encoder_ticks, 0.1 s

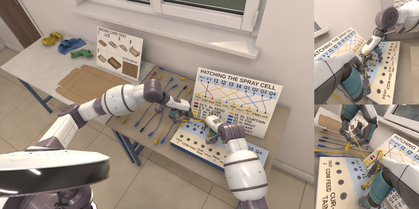R joints 61 37 -37 106 56 -65 -3, 726 -102 69, 3 11 -99, 71 70 9, 49, tips 21 10 153, 22 105 155, 9 54 93. L joints 79 40 -54 111 66 -70 16, 676 29 151, -15 -12 -98, -71 71 2, 0, tips 25 -46 134, 28 -65 136, 9 -56 79. Torso joints 422. Base. Camera 165 -299 1084, 46 43 -78, 54 -83 -14
2744,2469,1626,3250,2680,1304,2015,49,21,10,153,22,105,155,9,54,93,2948,2502,1432,3310,2795,1257,2236,0,25,-46,134,28,-65,136,9,-56,79,422,0,0,2048

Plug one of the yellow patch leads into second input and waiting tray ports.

2742,2469,1627,3251,2680,1306,2014,52,22,8,153,22,105,155,9,54,93,2947,2502,1432,3310,2794,1257,2236,0,24,-50,132,29,-60,132,9,-56,79,422,0,0,2048
